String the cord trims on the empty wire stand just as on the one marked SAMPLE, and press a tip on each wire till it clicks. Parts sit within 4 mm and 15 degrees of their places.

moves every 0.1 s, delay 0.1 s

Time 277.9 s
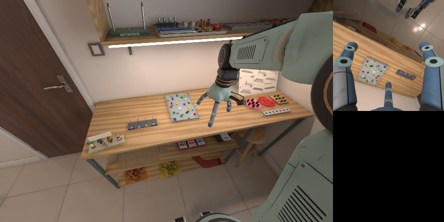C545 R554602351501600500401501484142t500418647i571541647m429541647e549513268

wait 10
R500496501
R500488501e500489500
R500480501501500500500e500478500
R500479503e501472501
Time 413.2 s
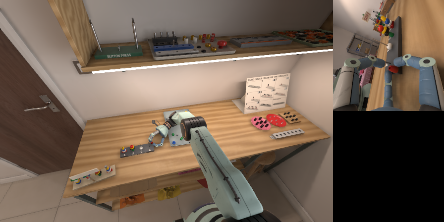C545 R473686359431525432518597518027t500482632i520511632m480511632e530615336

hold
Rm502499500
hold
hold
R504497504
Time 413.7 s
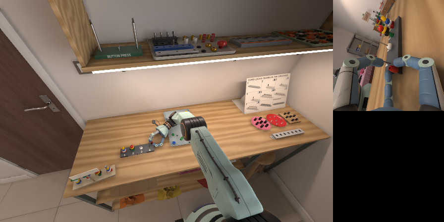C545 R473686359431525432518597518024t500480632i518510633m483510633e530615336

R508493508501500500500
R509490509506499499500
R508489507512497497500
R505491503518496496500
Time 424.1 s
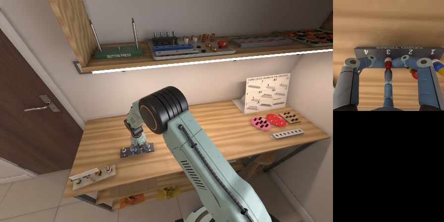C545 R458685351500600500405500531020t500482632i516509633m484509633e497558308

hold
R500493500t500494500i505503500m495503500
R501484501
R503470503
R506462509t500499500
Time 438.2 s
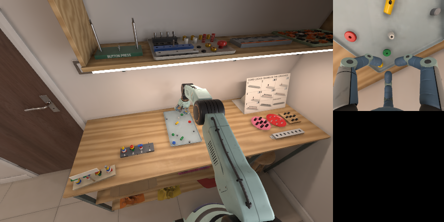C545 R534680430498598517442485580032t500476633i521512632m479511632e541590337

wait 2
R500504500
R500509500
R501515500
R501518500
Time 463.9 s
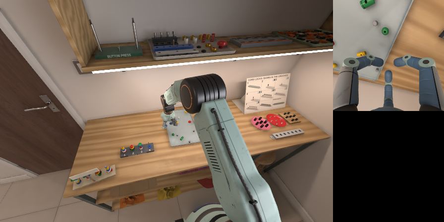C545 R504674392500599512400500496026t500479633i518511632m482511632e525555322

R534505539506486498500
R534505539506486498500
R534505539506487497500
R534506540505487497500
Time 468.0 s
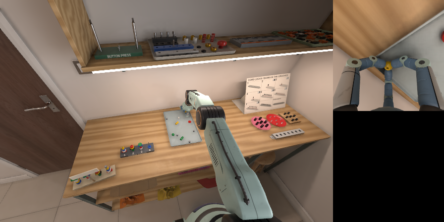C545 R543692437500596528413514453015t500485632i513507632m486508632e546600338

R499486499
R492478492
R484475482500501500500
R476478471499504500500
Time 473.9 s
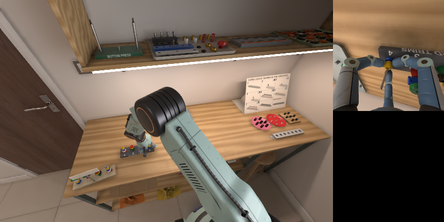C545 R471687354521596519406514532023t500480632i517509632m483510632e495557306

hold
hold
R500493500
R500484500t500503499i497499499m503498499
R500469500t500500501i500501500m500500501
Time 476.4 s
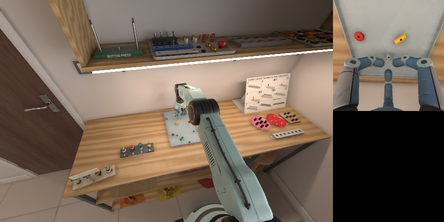C545 R526681419503600502405502531021t500482633i516509633m484509633e536589337

hold
hold
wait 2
R500507500
R500514500
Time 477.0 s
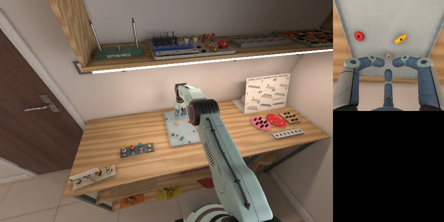C545 R526681419503600502405502531021t500482633i516509633m484509633e536590337

R500520500
R500521500
R500519500
R500515500
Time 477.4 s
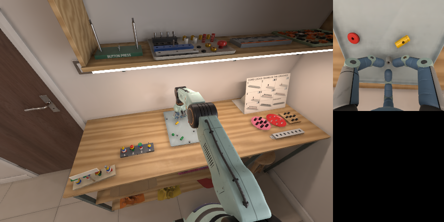C545 R526688419503600502405502531021t500482633i516509633m484509633e536595337

R500509500
hold
hold
hold
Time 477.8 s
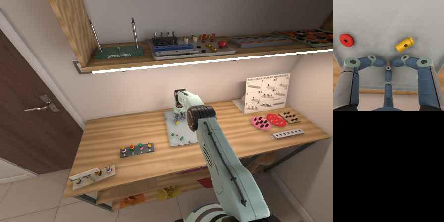C545 R526692419503600502405502531021t500482633i516509633m484509633e536599338

Rt500505500i496498500m505498500
hold
Rt500505500i496498500m505498500
Rt500504500i496498500m505497500
Rt500499500i498499500m501499500
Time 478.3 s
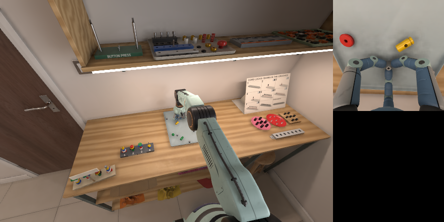C545 R526692419503600502405502531012t500487633i513507633m488507633e536599338

Rt500501498i497498497m503498497
Rt500503497i495497495m505497495
Rt500505496i493496494m507496494
Rt500505497i493497496
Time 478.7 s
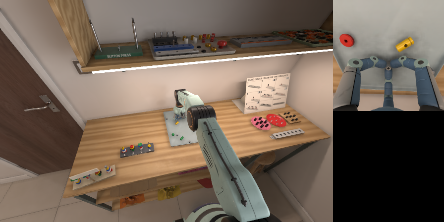C545 R526692419503600502405502531010t500487632i512506632m489506632e536599337

hold
hold
R500494500
R499486499
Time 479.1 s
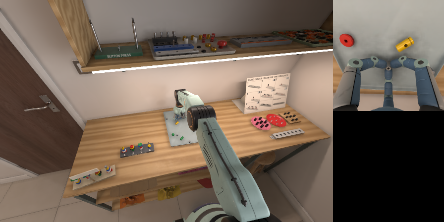C545 R526692419503600502405502531010t500487632i512506632m489506632e536599337

R493477492
R486474482
R477478471
R470486463
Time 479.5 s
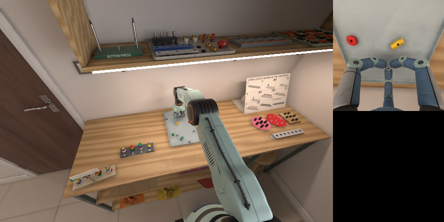C545 R523684416503600502405502531010t500487632i512506632m489506632e534586336

R467490460
R467490460
R468491460499500501500
R468491460
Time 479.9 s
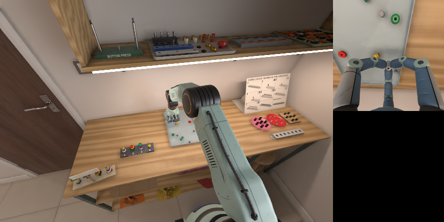C545 R509679400503600503405502531010t500487632i512506632m489506632e527567329

R467491460
R467491460
R467491460
R467491461
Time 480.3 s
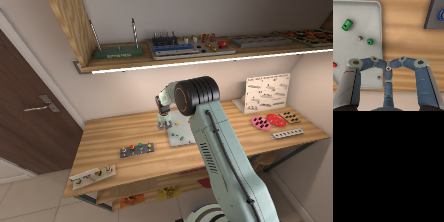C545 R495675382502600503405501531010t500487632i512506632m489506632e519555320

R467491460498500501500
R468492461
R469494463
R472496467
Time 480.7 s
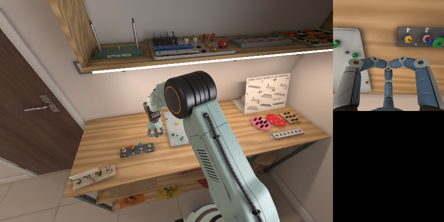C545 R481671365501600502405501531010t500487632i512506632m489506632e512548311

R479498475
R488499485
R495500493i494496495
hold
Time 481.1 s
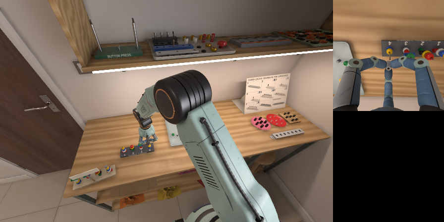C545 R471670354501600501405501531010t500487632i512506632m489506632e508545306

hold
hold
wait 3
R500501500
R500503500
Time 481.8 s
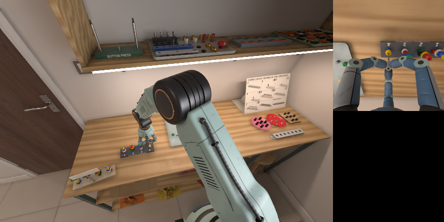C545 R471670354501600501405501531010t500487632i512506632m489506632e507545306

R500504500
R500505500
R500505500
R500505500
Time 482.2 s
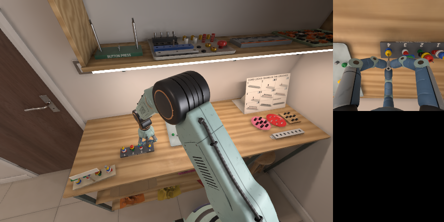C545 R471672354501600501405501531010t500487632i512506632m489506632e507546306

R500505500
R500505500
R500504500
hold
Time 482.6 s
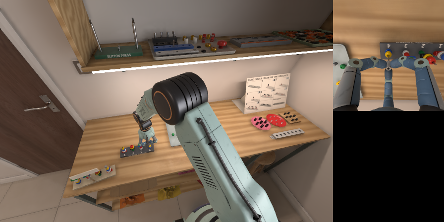C545 R471673354501600501405501531010t500487632i512506632m489506632e506547307

hold
hold
R500504500
R500509500
R500514500
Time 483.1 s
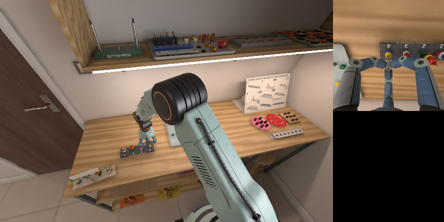C545 R471675354501600501405501531010t500487632i512506632m489506632e506548307

R500518500
R500516500
R500511500
hold
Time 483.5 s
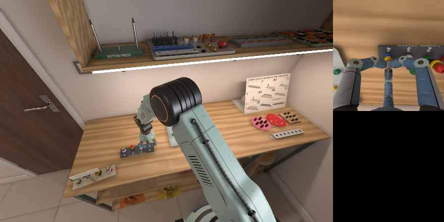C545 R471681354501600501405501531010t500487632i512506632m489506632e504552310

R500501500
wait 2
Rt500502499i497498498m503498498
Rt500499500i499500500m501500500
Rt500498500i502501500m498501500
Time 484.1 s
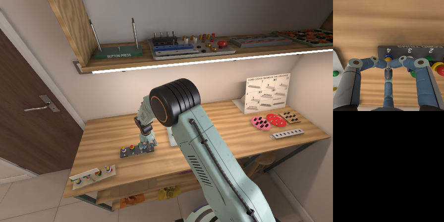C545 R471683354501600501405501531010t500487632i512506632m489506632e504553310

Rt500496500i504502500m496502500
hold
Rm497502500
Rt500498500i501501500
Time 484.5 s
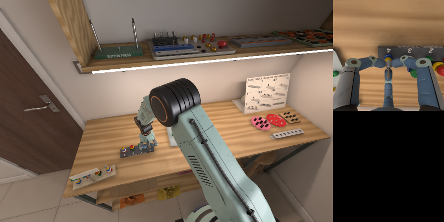C545 R471683354501600501405501531017t500483632i515508632m486508632e504553310

hold
hold
hold
R500493500t500497500i503502500m497502500
R501485500
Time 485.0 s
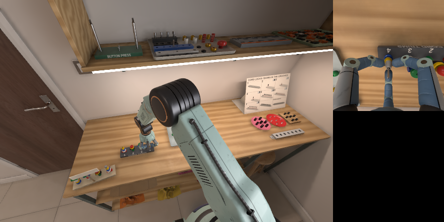C545 R471683354501600501405501531021t500481632i516509632m484509632e504553310

R505474501
R513469504500499500500
R528480509500491500500
R542496514499481500500
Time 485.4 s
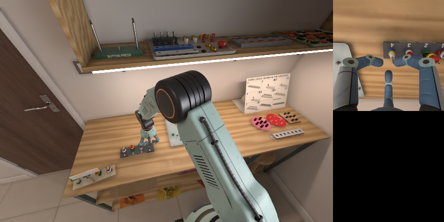C545 R475671355501600502404500529027t500479632i519510632m482511632e508546307

R548506516499473500500t500500501
R550509517500468500500
R550509517500464499500
R550509516500461499500
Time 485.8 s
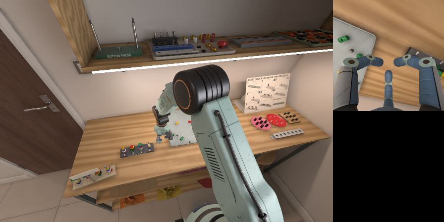C545 R496674362500600501401500487027t500479633i519510632m482511633e518544311

R549509516500461500500
R549510516500463500500
R546509515500469500500
R541508514500475499500
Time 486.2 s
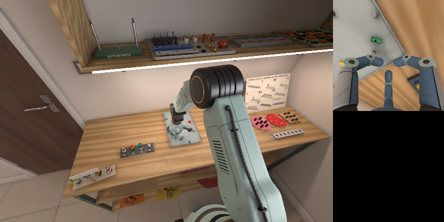C545 R514677368499600500419499442027t500479633i519510632m482511633e530546317

R530506510501484499500
R519504506501491500500
R508501503
hold
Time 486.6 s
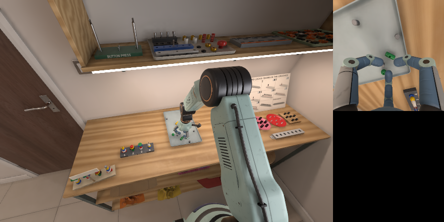C545 R528680372499600500437500422027t500479633i519510632m482511633e537548320

R500500500500500499500
hold
hold
hold
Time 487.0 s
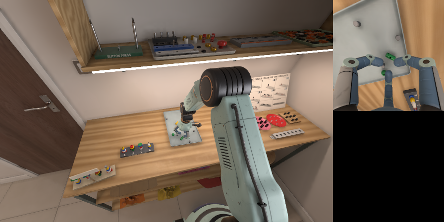C545 R529680372500600500438500422027t500479633i519510632m482511633e537548320

hold
R500504500
R500509500
R499515500
R499518500
R500519500
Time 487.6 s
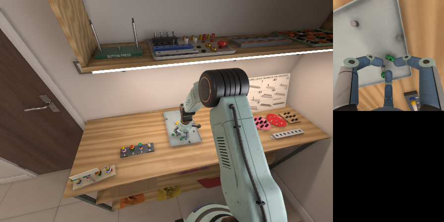C545 R529684372500600500438500422027t500479633i519510632m482511633e537551322

R500517499
R500513500
R500510500
R500506500
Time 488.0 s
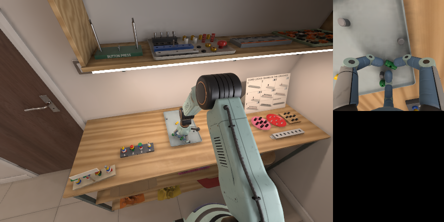C545 R529691372500600500438500422027t500479633i519510632m482511633e536556325

hold
hold
Rt500505500i496498500m504497500
hold
Rt500505500i496498500m504497500
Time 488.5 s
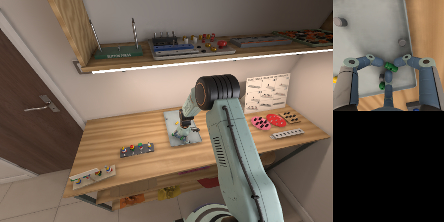C545 R529693372500600500438500422025t500480633i518510632m482510633e536557326

Rt500504500i496498500m504498500
Rt500501499i497499499m503499499
Rt500502497i495497496m505497496
Rt500503496i494496495m507496495
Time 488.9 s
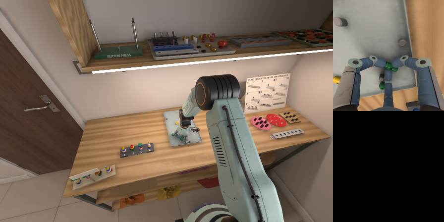C545 R529692372500600500438500422016t500485633i514508633m486508633e536557326

hold
Rt500503499i494498497
Rm505498497
hold
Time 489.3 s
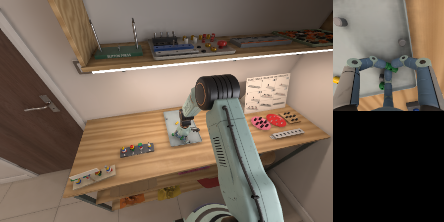C545 R529692372500600500438500422014t500485631i514507631m487507632e536557326

R500499500
R500494500
R499487499m506498496
R492479497i494497496
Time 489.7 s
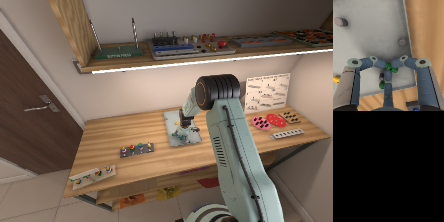C545 R529691372500600500438500422014t500486631i514507632m487507632e536556325

R482473494500502500500
R469476490500507500500
R458483486499512500500
R453488484499516500500t500502499
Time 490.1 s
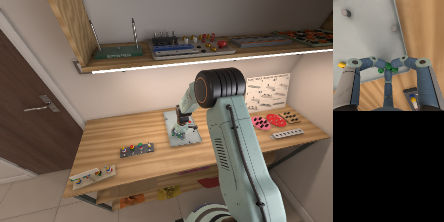C545 R521682370500600501434501425014t500486631i514507631m487507631e532549320

R452488485499519500500
R453488484500521500500
R454488485500522501500
R453488484500522501500
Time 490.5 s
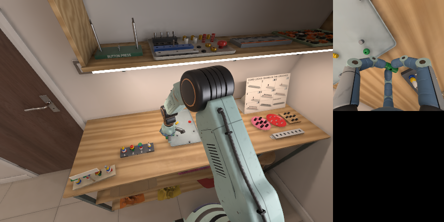C545 R501676363501600500416501445014t500485631i514507631m487507631e522545314

R453489485499520500500
R456491486499516500500
R462493487500513501500
R472496490500509501500
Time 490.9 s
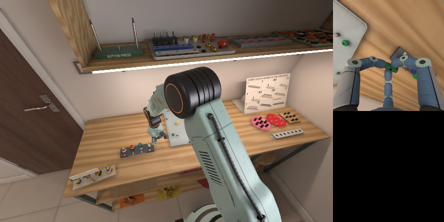C545 R481671357501600500404501472014t500485631i514507631m487507631e512544308

R483498494
R492500498
R498500500500501500500
hold
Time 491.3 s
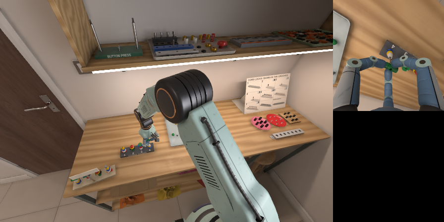C545 R472670354500600500402500479014t500485631i514507631m487507631e508545306

hold
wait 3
R500501500
R500503500i493498496
R500505500
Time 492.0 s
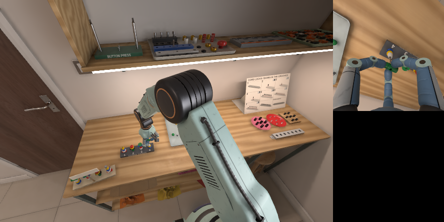C545 R472670354500600500402500480014t500485631i514507631m487507631e508545306

R500505500
R500505500
R501506500
R501506500
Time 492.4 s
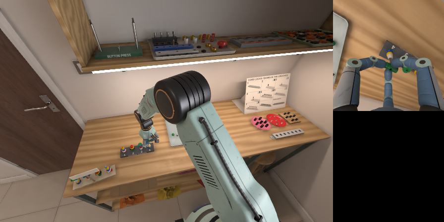C545 R472673354500600500402500480014t500485631i514507631m487507631e508546307

R500505500
R500504500i493498496
hold
hold
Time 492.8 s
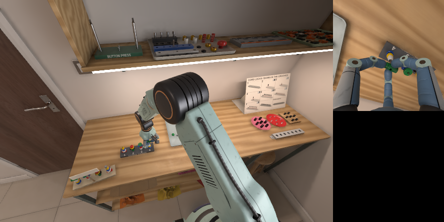C545 R472675354500600500402500480014t500485631i514507631m487507631e507547308

hold
R500504500
R500508500
R500509500
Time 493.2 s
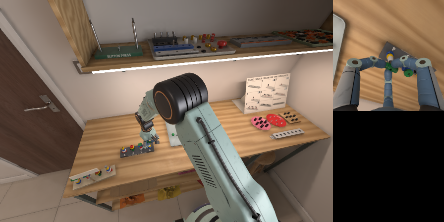C545 R472676354500600500402500480014t500486631i514507631m487507631e507548308

R500508500
R500506500
hold
R500500500
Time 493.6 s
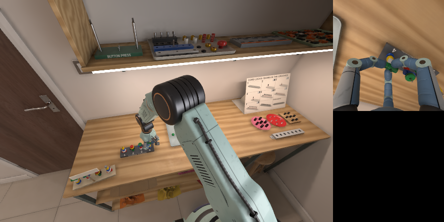C545 R472679354500600500402500480014t500486631i514507631m487507631e506550309

hold
Rt500501500i495498497m504498498
Ri498499499m502499499
Rt500499500i501501500m499501500
Rt500497500i503502500m497502500
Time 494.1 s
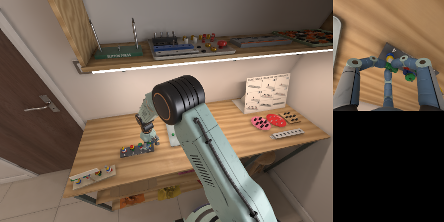C545 R472679354500600500402500480015t500485632i514507632m486507632e506550309

Rt500495500i504502500m496502500
hold
Rt500497500m498501500
Rm499501500
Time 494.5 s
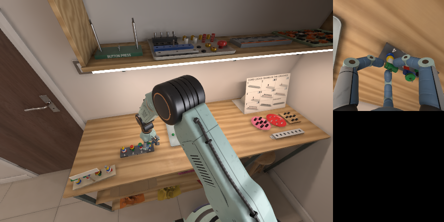C545 R472679354500600500402500480024t500480632i518510632m482509632e506550309

Ri501501501m499501501
hold
Rt500499501
Rm500501500
hold
R500499500
R500493500
R502487501
R512482506500501500500
